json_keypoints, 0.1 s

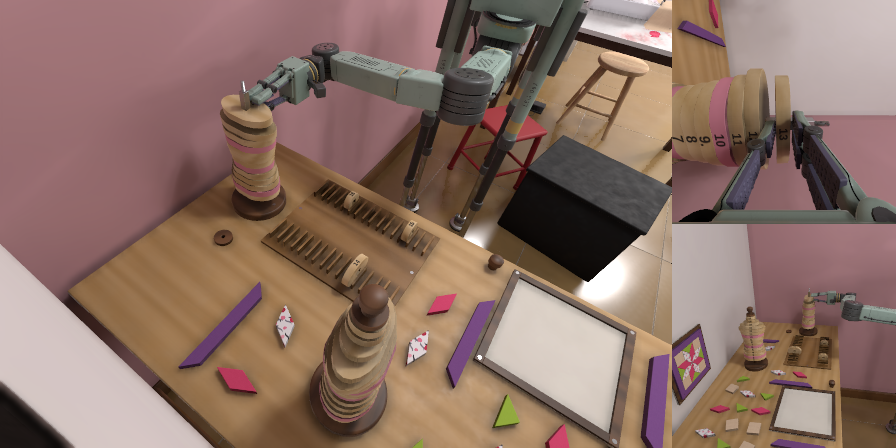R 741 -413 264, 98 -18 -1, 1 -1 100, 20. Base. Camera 1310 16 695, -61 -24 -76, -43 90 6
{"arm": {"points": [623.0, -391.3, 265.9, 740.9, -412.4, 244.2, 741.3, -412.7, 284.6]}, "base": [0.0, 0.0, 0.000]}

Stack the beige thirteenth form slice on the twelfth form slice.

{"arm": {"points": [609.9, -389.0, 265.8, 727.7, -410.2, 244.2, 728.2, -410.5, 284.6]}, "base": [0.2, 0.0, 0.000]}
